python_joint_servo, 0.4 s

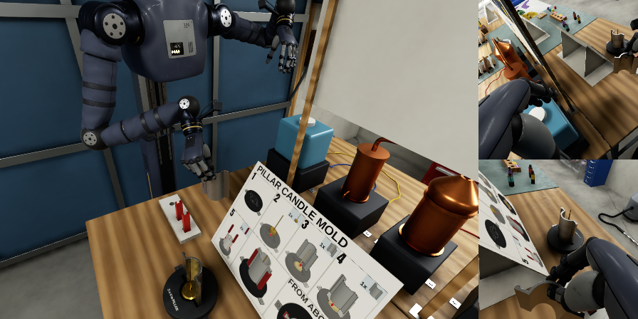R joints 1 21 -37 127 -25 -97 107, 439 -168 1040, 43 24 -87, 45 -89 -2, 0, tips 15 40 125, 24 53 125, 6 53 126, -10 43 56, -22 42 51. L joints 15 74 10 137 98 -79 25, 360 240 1295, -13 -23 -97, -87 50 0, 96, tips 15 12 123, 21 -106 124, 4 -106 125, -13 -107 122, -28 -104 102. Torso joints 908. Base. Camera 860 -591 1511, -50 66 -56, 77 64 7
right.servo_j([0.012, 0.367, -0.640, 2.224, -0.438, -1.694, 1.870])
right.gripper.move(0.000)
right.move_thumb(0.015, 0.040, 0.125)
right.move_index(0.024, 0.053, 0.125)
right.move_middle(0.006, 0.053, 0.126)
right.move_ring(-0.010, 0.043, 0.056)
right.move_little(-0.022, 0.042, 0.051)
left.servo_j([0.262, 1.296, 0.174, 2.391, 1.703, -1.375, 0.434])
left.gripper.move(0.096)
left.move_thumb(0.015, 0.012, 0.123)
left.move_index(0.021, -0.106, 0.124)
left.move_middle(0.004, -0.106, 0.125)
left.move_ring(-0.013, -0.107, 0.122)
left.move_little(-0.028, -0.104, 0.102)
torso.move(0.908)
base.move(0.000, 0.000, 0.000)

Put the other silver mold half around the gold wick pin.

right.servo_j([-0.026, 0.482, -0.393, 2.292, -0.285, -1.764, 1.881])
right.move_thumb(0.016, 0.051, 0.120)
right.move_index(0.022, 0.048, 0.123)
right.move_middle(0.006, 0.048, 0.123)
right.move_ring(-0.010, 0.043, 0.055)
right.move_little(-0.021, 0.042, 0.051)
left.servo_j([0.265, 1.299, 0.173, 2.391, 1.705, -1.375, 0.436])
